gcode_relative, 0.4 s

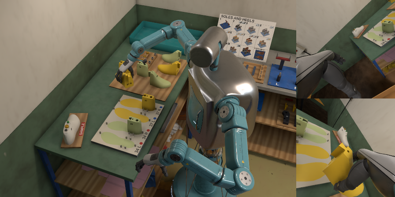R 429 -463 974, 1 -1 -100, 97 25 1, 66, tips 14 5 125, 21 83 126, 4 87 125. L 450 350 1099, 0 0 -100, -87 50 0, 96, tips 15 12 123, 21 -106 124, 4 -106 125. Base. Camera 619 1122 2246, -15 -72 -67, -97 23 -3

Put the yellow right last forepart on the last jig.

T1 G91 G1 X-11.7 Y30.3 Z0.0 A-0.1 B-0.2 C16.5 S51.0
